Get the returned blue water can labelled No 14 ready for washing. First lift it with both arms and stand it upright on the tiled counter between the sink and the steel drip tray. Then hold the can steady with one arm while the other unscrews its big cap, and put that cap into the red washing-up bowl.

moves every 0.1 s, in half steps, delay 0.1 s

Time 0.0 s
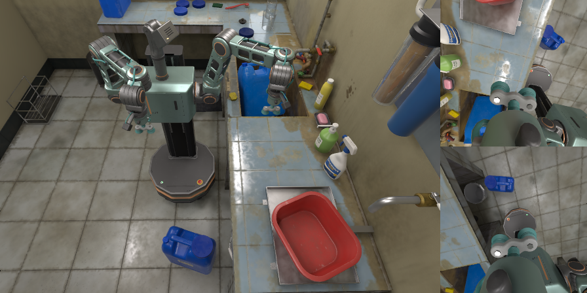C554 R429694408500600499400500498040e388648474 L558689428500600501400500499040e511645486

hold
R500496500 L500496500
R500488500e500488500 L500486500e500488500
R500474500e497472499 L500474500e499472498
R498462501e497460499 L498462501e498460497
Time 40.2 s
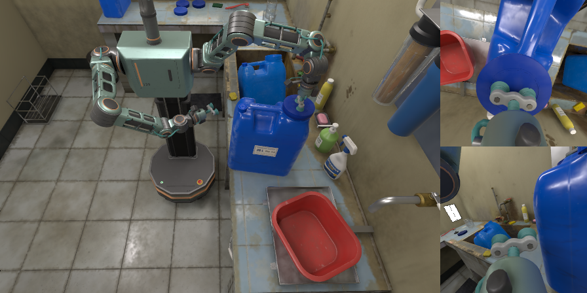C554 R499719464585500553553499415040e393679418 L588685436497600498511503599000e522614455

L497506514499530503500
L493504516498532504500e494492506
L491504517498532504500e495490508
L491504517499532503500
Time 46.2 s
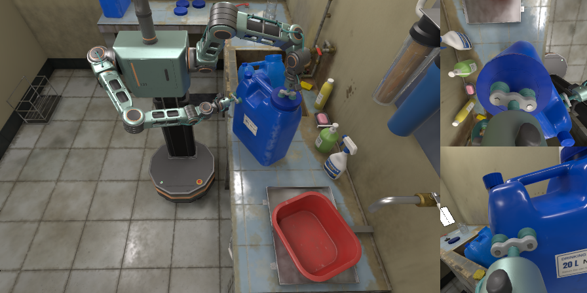C554 R529718484586500551551500414000e414706432 L578685450501600500404501526000e512609456

R503502501500498500500 L504504500501484502500
R502502499500500500500 L503502501501466502500
R500502500 L503502501499446503500
R498502501500500500500 L503502501499430503500
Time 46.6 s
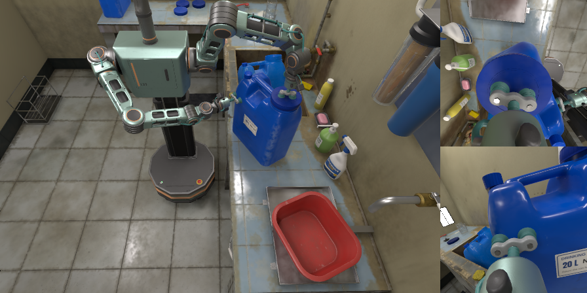C554 R529718484586500550550500414000e414707432 L578685450501600500400501504000e512607458

R498502501500502500500 L503502501499412503500
L502502499498400504500
R497502502 L502502499498396504500
L502500499498394504500
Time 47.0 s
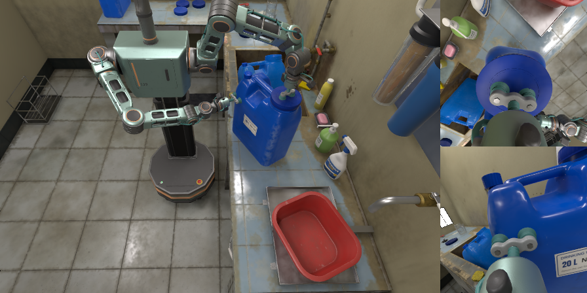C554 R529719484587500549549500413000e413707431 L578685450501600501421502439000e511604463

L503500498498394504500
L503500498498394504500e478478534
L503500498497394502500
L505500497497394502500
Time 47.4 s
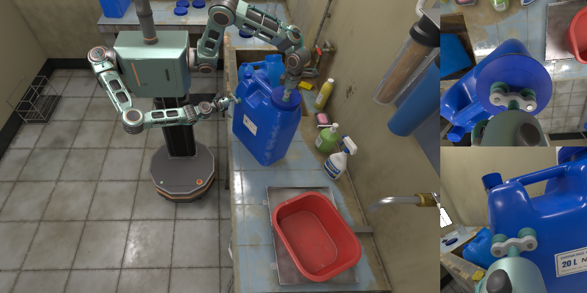C554 R528718484587500549549500413000e413707431 L578685450501600502486502401000e512602469

L505500497497394502500
L505500497496394500500e478484525
L505500497496392500500e474488515
L505500497497394499500e474490506
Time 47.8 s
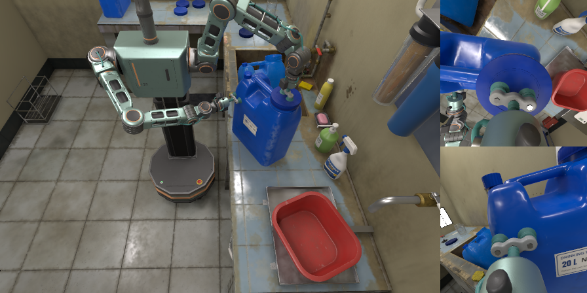C554 R528718484587500549549500413000e413707431 L577685450500600501560501420000e513600473

L507500496497394499500e474488511
L507500496497394499500e474490506
L507500496497394499500e475490513
L507500496497394499500e477486523
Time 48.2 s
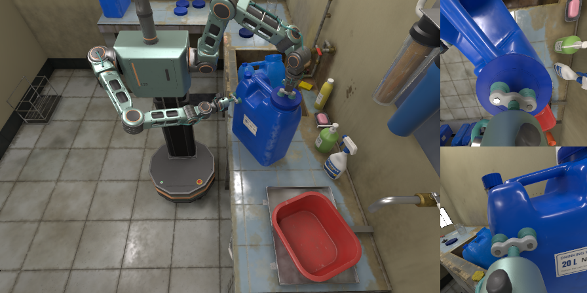C554 R528718483587500549549500413000e413707431 L577685450500600501599500485000e513600474

L508500498497394499500
L508500498500396500500
L508500498500410500500
L508498498497426499500
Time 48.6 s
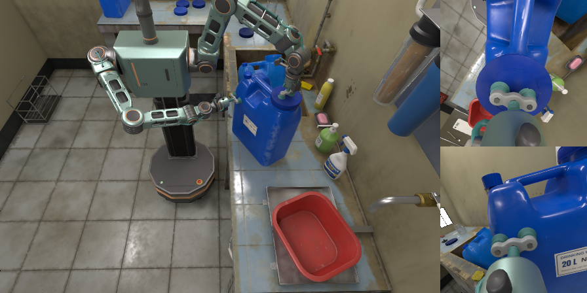C554 R528718483587500549549500413000e413707431 L577684450500600501584500554000e515598479

L508496498497448499500e492482553
L508496498500474500500e492484549
Le482488529
L507500496499498498500
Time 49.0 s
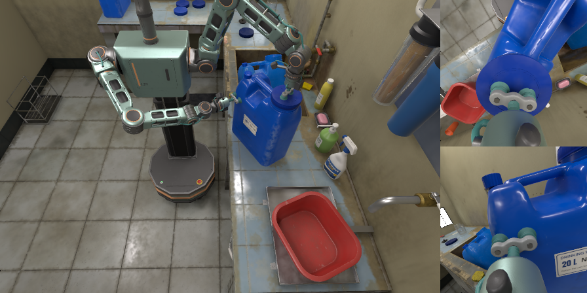C554 R529718484587500549549500413000e413706431 L578684450499600501568500573000e518597486

hold
hold
L505496497499504498500
L506492499499508498500
